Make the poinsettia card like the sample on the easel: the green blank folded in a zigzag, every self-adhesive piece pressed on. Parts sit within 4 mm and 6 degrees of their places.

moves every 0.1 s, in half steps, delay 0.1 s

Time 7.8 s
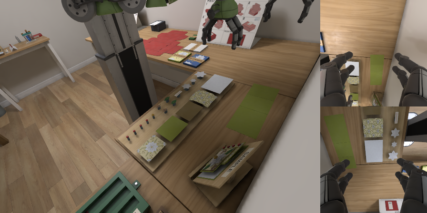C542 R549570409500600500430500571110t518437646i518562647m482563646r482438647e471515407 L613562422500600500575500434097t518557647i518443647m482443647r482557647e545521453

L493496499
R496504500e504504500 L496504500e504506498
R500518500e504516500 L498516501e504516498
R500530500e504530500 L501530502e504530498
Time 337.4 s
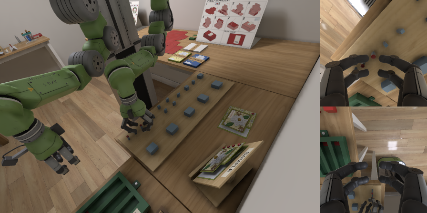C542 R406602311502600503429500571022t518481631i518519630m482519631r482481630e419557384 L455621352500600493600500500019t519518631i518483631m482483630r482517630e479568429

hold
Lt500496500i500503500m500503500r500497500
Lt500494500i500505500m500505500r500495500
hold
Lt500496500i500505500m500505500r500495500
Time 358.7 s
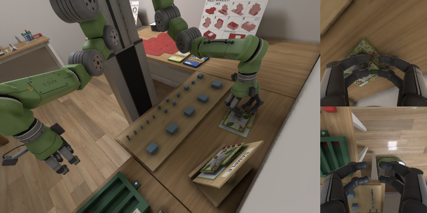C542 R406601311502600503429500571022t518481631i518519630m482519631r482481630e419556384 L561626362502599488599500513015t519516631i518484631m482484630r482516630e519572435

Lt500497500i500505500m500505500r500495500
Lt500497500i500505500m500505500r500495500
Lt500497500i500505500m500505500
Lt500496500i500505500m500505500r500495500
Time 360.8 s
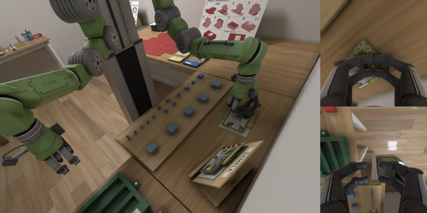C542 R406602311502600503429500571022t518481631i518519630m482519631r482481630e419556383 L561627362502599488599500513000t519507629i518495630m482494631r482506631e519572435

L501490502e502504499
L501476502t500500499i500502498m500502497r500498497
L495460503t500506500i500493499m500494499r500505499
L467452497t500510500i500488500m500489500r500511500
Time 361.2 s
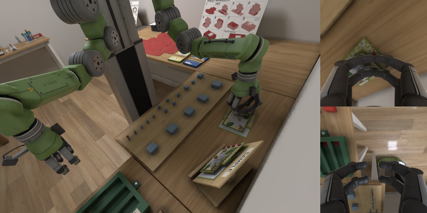C542 R406601311502600503429500571022t518481631i518519630m482519631r482481630e419557383 L561624362502599488599500513000t519508630i518495630m482494630r482506630e519572435

L435458490500502500500i500488501m500489501
L411474484500504500500r500508501
L399490482503504501500
L393498480
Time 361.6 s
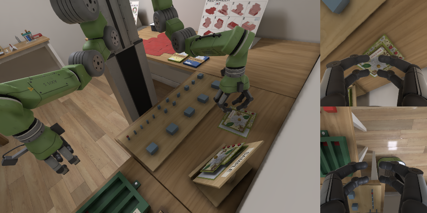C542 R406601311502600503429500571022t518481631i518519630m482519631r482481630e419557383 L546617359502599488599499511017t519517630i518483631m482483631r482517630e514571435

L392498481501502502500
L393498483501504502500
L393498483501504502500
L393498480501504502500
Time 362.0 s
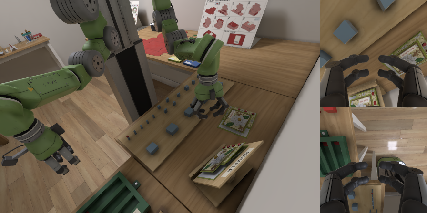C542 R406602311502600503429500571022t518481631i518519630m482519631r482481630e419557383 L523616355502599489600499509018t519517630i518483631m482483631r482518631e505571435

L392498481501504502500
Re499498498 L394496482501504502500e464498482
L394496482
L393496480501502502500
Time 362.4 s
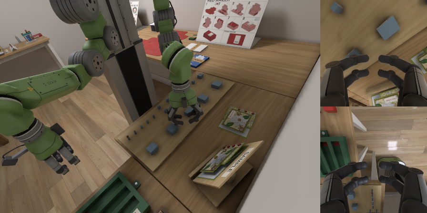C542 R406601311502600503429500570022t518481631i518519630m482519631r482481630e419556384 L499616350501600490600499506018t519517630i518483631m482483631r482518631e497570432

L393498483501504502500
L393496483501504502500
L394496482501504502500
L393496480501504502500
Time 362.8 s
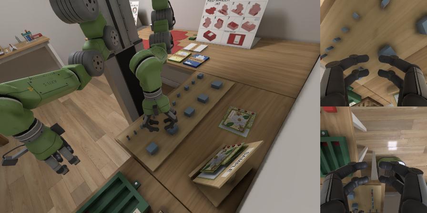C542 R406601311502600503429500570022t518481631i518519630m482519631r482481630e419556384 L476616345501600492600499504018t519517630i518483631m482483631r482518631e488567427

L394498482
L394496482500502500500
L400496483500504500500
L419496487
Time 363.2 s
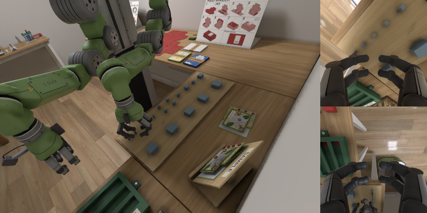C542 R406602311502600502429500571022t518481631i518519630m482519631r482481630e419556384 L453615341501600493600499502018t519517630i518483631m482483631r482518631e477561420

L445498492499502503500
L474498497
L494498501
hold
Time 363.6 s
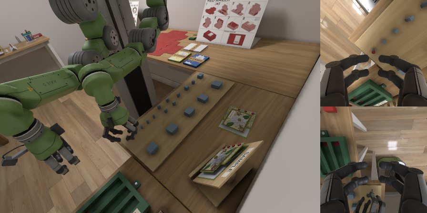C542 R406602311502600503429500571022t518481631i518519630m482519631r482481630e419556384 L443615339500600493600500501018t519517630i518483631m482483631r482518631e471556416

hold
L499512503500500500500
L499526503
L500530504
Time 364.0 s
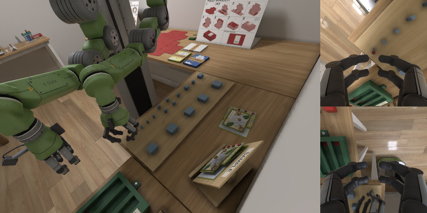C542 R406601311502600503429500571022t518481631i518519630m482519631r482481630e419556384 L443617339500600493600500501018t519517630i518483631m482483631r482518631e471556416

L502524504
L502516504
hold
hold
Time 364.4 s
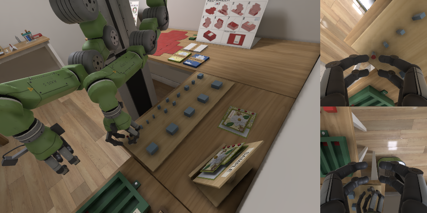C542 R406601311502600503429500571022t518481631i518519630m482519631r482481630e419556384 L443622339500600493600500501018t519517630i518483631m482483631r482518631e471558416

Lt500496501i500503500m500503500r500497500
Lt500494501i500505500m500505500r500495500
Lt500494500i500505500m500505500
Lt500496500i500505500m500505500r500495500
Lt500497500i500505500m500505500r500495500
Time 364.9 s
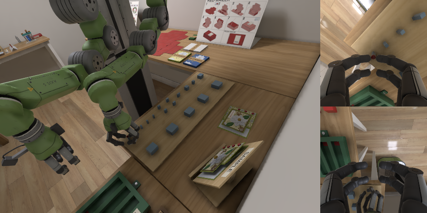C542 R406602311502600503429500571022t518481631i518519630m482519631r482481630e419556384 L443622339500600493600500501008t519511631i518487631m482487631r482513631e471558416

Lt500497500i500505500m500505500r500495500
Lt500502500i500500499m500505500r500495500
Li500500499m500505500r500495500
Lt500499499i500503498m500501499r500499499
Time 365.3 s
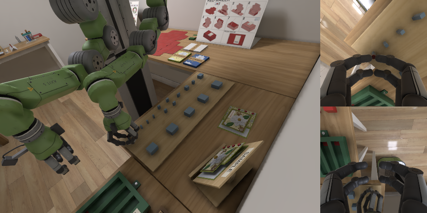C542 R406601311502600503429500571022t518481631i518519630m482519631r482481630e419556384 L443622339500600493600500501006t519511631i518489631m482492631r482508631e471558416

Lt500496498i500506497m500503497r500497497
Lt500495498i500507497m500504496r500496497
Li500507497
hold
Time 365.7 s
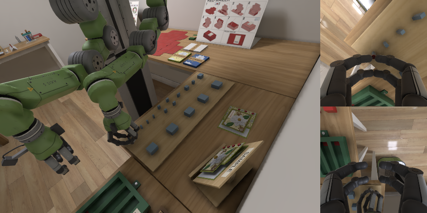C542 R406601311502600503429500571022t518481631i518519630m482519631r482481630e419556384 L443622339500600493600500501004t519510630i518489631m482494629r482506629e471558416

hold
L501498502
L501496502
L501494502
L502490504
L510478506t500496497i500508496m500505498r500496498
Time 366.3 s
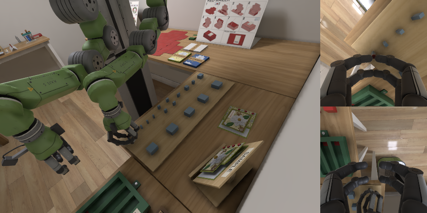C542 R406602311502600503429500571022t518481631i518519630m482519631r482481630e419556384 L443621339500600493600500501004t519510631i518490631m482494629r482506629e471558416

L522470509
L556478517500498500500
L589490525
L607498529500496500500e551536535
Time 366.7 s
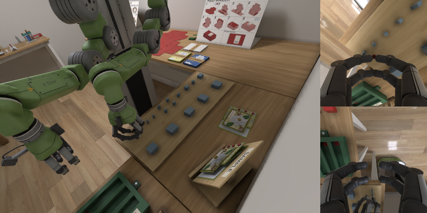C542 R406602311503600503429500571022t518481631i518519630m482519631r482481630e419556384 L451617341500600493600500501004t519510631i518490631m482494630r482506629e474559418

L609500530e551534535
L609502530500496500500e548526532
L608500528e547520530
L608500528501496497500e542518526
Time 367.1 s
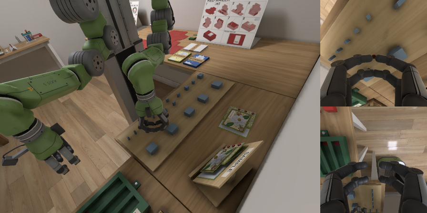C542 R406601311503600503429500570022t518481631i518519630m482519631r482481630e419556384 L475617347500600492600501504004t519510631i518490631m482494630r482506629e485566427

L607500529e541518524
L608502528500496500500
L608500528500496500500
L608500528
